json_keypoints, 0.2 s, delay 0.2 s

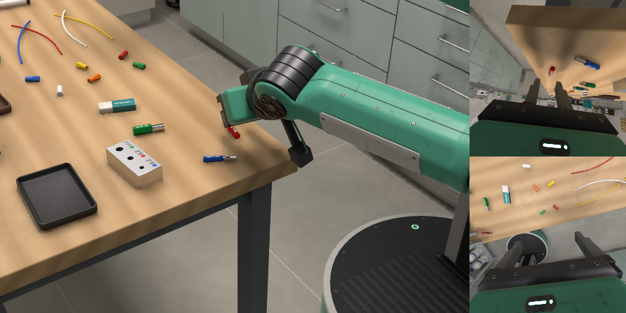R 537 -389 213, 0 0 -100, 0 -100 0, 110. L 515 -73 44, -7 -76 -64, 100 -9 0, 32. Camera 933 669 561, -39 -72 -57, -88 48 0
{"right": {"points": [537.0, -389.5, 332.9, 536.7, -324.2, 213.0, 536.9, -454.2, 212.7]}, "left": {"points": [523.7, 19.0, 121.4, 540.8, -74.9, 44.2, 489.2, -70.2, 44.4]}}

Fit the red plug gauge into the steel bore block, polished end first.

{"right": {"points": [536.7, -389.5, 332.9, 536.5, -324.4, 212.9, 536.7, -454.4, 212.8]}, "left": {"points": [523.7, 18.8, 114.8, 541.8, -75.5, 38.2, 490.1, -71.2, 38.3]}}
